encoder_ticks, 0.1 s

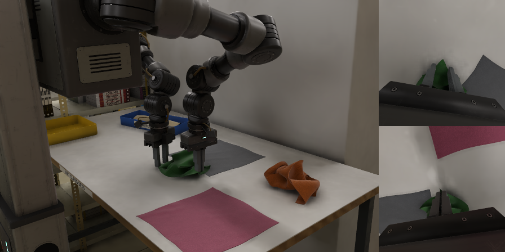R joints 77 1 -120 96 -59 -16 95, 397 -31 42, 0 3 -100, -100 3 0, 2. L joints 70 19 -117 106 -62 -27 98, 370 148 13, 0 0 -100, 97 23 0, 29. Torso joints 858. Base. Camera -288 -893 514, 58 76 -29, 79 -61 -4
2920,2062,682,3139,1376,1862,3134,2,2840,2264,713,3251,1348,1736,3159,29,858,0,0,2048

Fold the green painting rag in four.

2921,2062,683,3137,1375,1864,3133,0,2837,2265,712,3246,1353,1735,3153,25,858,0,0,2048
